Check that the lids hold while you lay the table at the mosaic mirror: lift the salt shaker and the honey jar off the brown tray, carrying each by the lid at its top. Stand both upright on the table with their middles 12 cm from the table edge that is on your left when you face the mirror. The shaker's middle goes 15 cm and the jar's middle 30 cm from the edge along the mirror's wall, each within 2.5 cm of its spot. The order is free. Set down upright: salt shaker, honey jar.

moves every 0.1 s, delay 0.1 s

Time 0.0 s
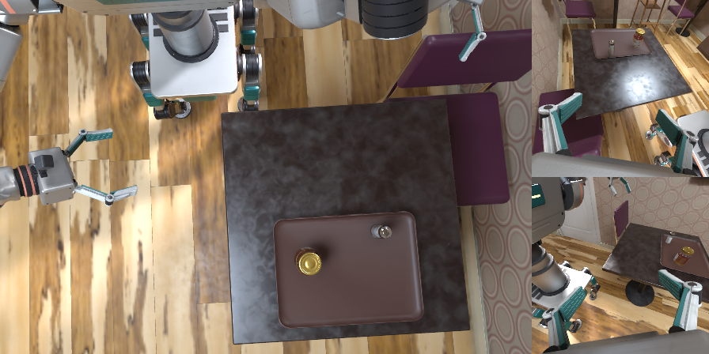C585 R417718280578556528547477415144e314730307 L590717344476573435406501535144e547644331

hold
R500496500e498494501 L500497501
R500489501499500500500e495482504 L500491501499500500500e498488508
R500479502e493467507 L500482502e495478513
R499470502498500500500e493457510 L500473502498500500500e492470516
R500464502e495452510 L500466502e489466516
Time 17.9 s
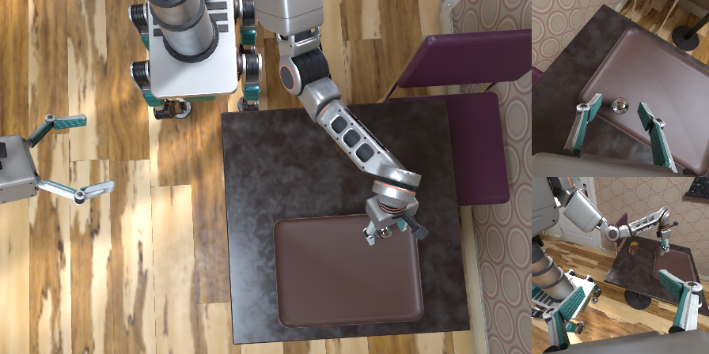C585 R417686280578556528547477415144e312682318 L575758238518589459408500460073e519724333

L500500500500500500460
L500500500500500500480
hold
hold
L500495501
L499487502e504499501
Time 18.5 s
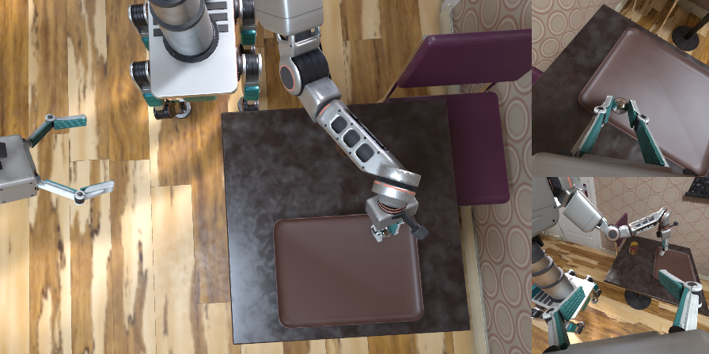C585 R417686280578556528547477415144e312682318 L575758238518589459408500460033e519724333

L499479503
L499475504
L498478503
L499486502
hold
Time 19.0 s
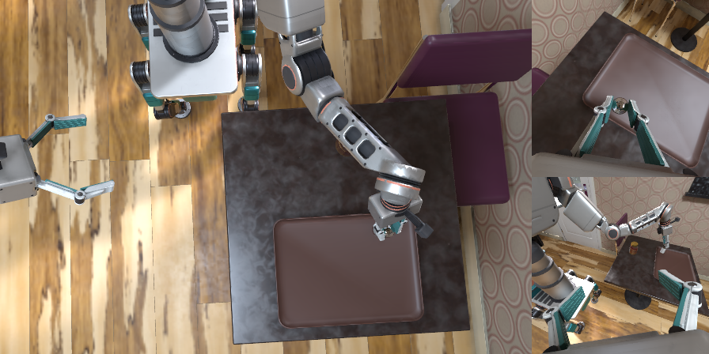C585 R417686280578556528547477415144e312682318 L574749239518589459408500460033e521722333

hold
hold
L505497517500498500500
L510495535500495500500e505521519
L516494554500492500500e508531530
L519495564500491500500e511533535
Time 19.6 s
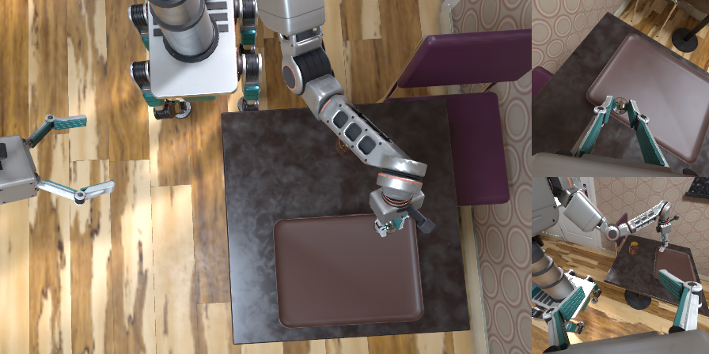C585 R417686280578556528547477415144e312682318 L576748246519589459409500458033e522728337

L521496569500490500500e513532538
L521497571501490500500e515529540
L521498572501490500500e518527542
L521499572501489500500e519524544
L521500571501489501500e519522545
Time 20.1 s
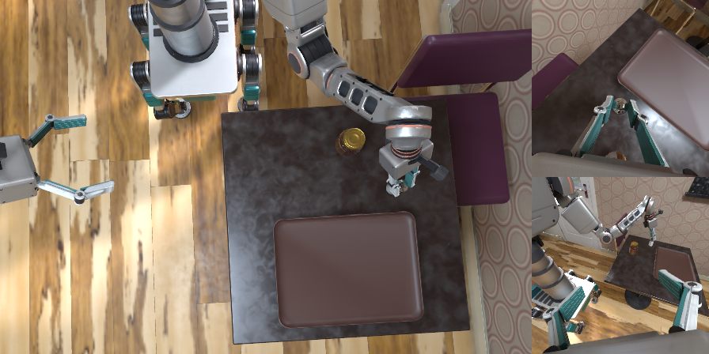C585 R417686280578555528547477415144e312682318 L584747273525589461416500446033e527740354

L520502568501490501500e517519544
L518510560501491501500e508518539
L515519549501493500500e496517532
L510527534501495500500e485515522
L506530521e479511514
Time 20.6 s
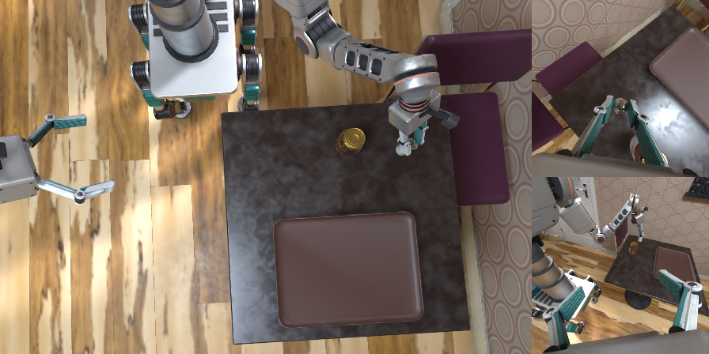C585 R417686280578556528547477415144e312682318 L591750298529589465423499436033e528748369

L503526510e481508507
L501520505
L500512502
hold
hold
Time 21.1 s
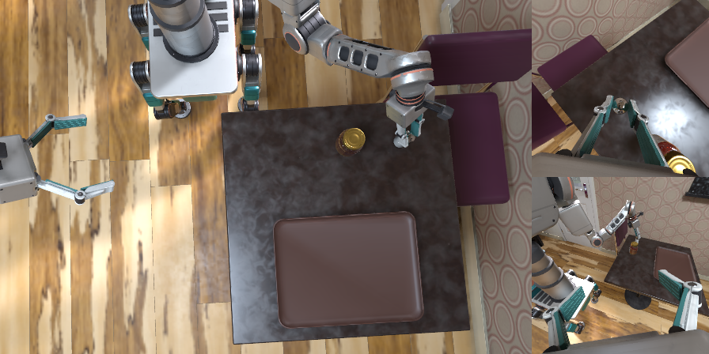C585 R417686280578556528547477415144e312682318 L593759302530589466425500434033e522750370

hold
hold
L500500500500500500540
L500500500500500500540
L500500500500500500540
L500500499500500500532
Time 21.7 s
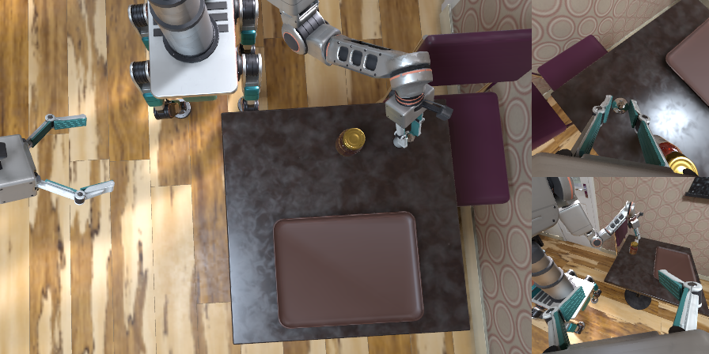C585 R417686280578556528547477415144e312682318 L593759302530589466425500434059e522750370

hold
hold
hold
hold
L498493502500500500503
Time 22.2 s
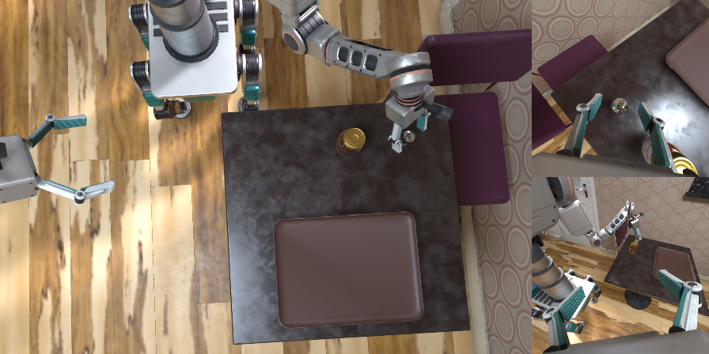C585 R417686280578556528547477415144e312682318 L593759302530589466425500434078e522750370

L496481505
L493466509500500500532e529496510
L491453512e549491518
L490449513500500500540e566484526
L490450512500500501531e582474537
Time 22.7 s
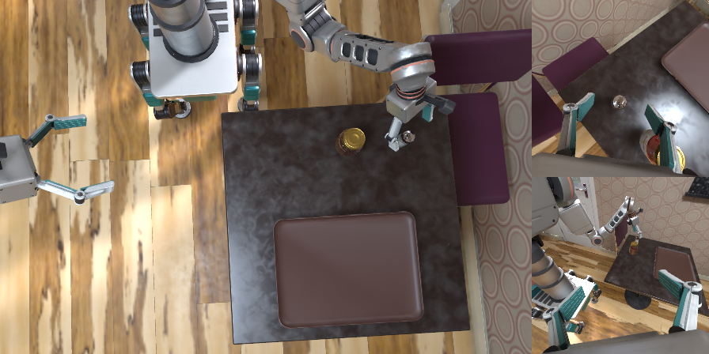C585 R417686280578555528547477415144e312682318 L590748305531589466425501434117e535748375

L491460510e583467541
L493475507e561472532
hold
hold
L499499500
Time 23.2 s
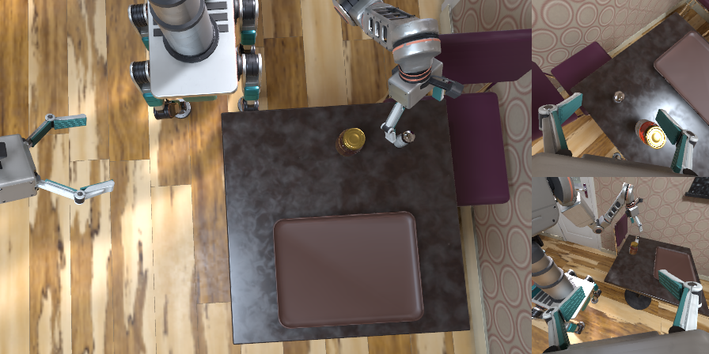C585 R417686280578556528547477415144e312682318 L587736308530589466425500434144e556739386

hold
hold
hold
hold
hold
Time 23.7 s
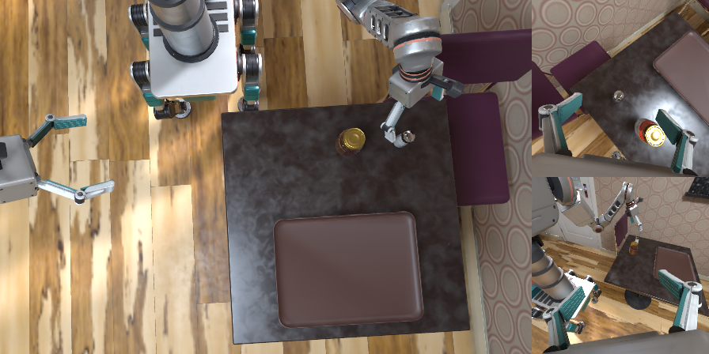C585 R417686280578556528547477415144e312682318 L587736308530589466425500434144e556739386

hold
hold
L500500500
hold
hold
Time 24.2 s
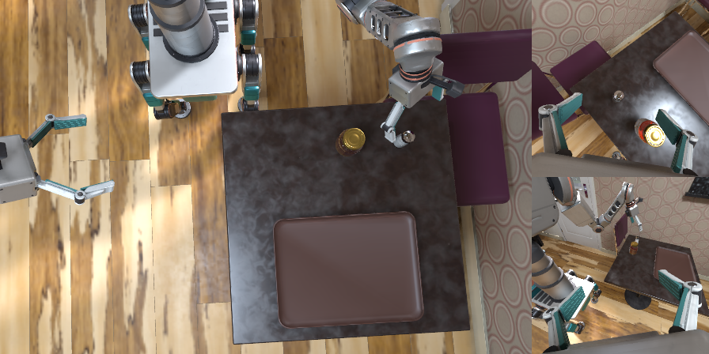C585 R417686280578556528547477415144e312682318 L587736308530589466425500434144e556739386

done
